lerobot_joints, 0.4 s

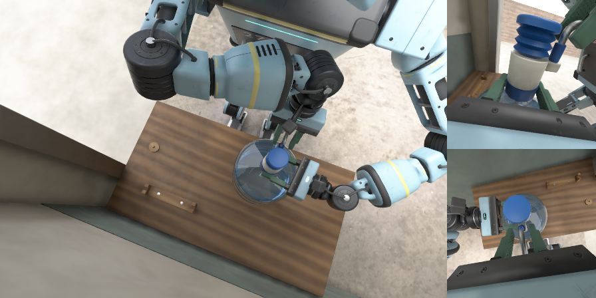R joints 129 -5 -90 110 81 -94 -65, 360 98 418, 40 0 -91, 0 -100 0, 32. L joints 72 56 -72 107 -28 48 -98, 406 94 321, -13 -98 -13, -99 14 -1, 58. Torso joints 421. Base. Camera 578 15 1053, -22 -8 -97, -34 94 0
{"right_j1.pos": 129.2, "right_j2.pos": -5.3, "right_j3.pos": -90.0, "right_j4.pos": 110.1, "right_j5.pos": 81.3, "right_j6.pos": -94.4, "right_j7.pos": -64.9, "right_grip.pos": 29, "left_j1.pos": 72.2, "left_j2.pos": 55.6, "left_j3.pos": -71.6, "left_j4.pos": 106.7, "left_j5.pos": -28.0, "left_j6.pos": 47.5, "left_j7.pos": -97.9, "left_grip.pos": 53, "t1.pos": 420.7, "forward.pos": 0.0, "left.pos": 0.0, "turn_left.pos": 0.0}

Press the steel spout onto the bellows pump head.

{"right_j1.pos": 131.6, "right_j2.pos": -4.0, "right_j3.pos": -86.7, "right_j4.pos": 110.7, "right_j5.pos": 84.9, "right_j6.pos": -96.3, "right_j7.pos": -65.7, "right_grip.pos": 29, "left_j1.pos": 71.6, "left_j2.pos": 55.2, "left_j3.pos": -72.1, "left_j4.pos": 106.0, "left_j5.pos": -28.6, "left_j6.pos": 47.3, "left_j7.pos": -98.4, "left_grip.pos": 44, "t1.pos": 422.5, "forward.pos": 0.0, "left.pos": -0.1, "turn_left.pos": 0.0}
